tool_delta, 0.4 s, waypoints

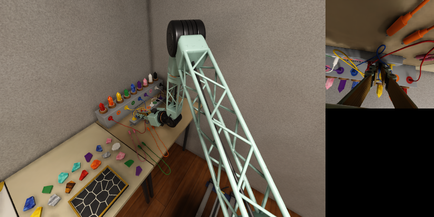R -184 717 783, -74 39 54, -59 0 -81, 11. Base. Head -2 40. Camera 775, 0 64 77, 100 0 0

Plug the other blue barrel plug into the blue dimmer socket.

R501501500500504501515 B500500500
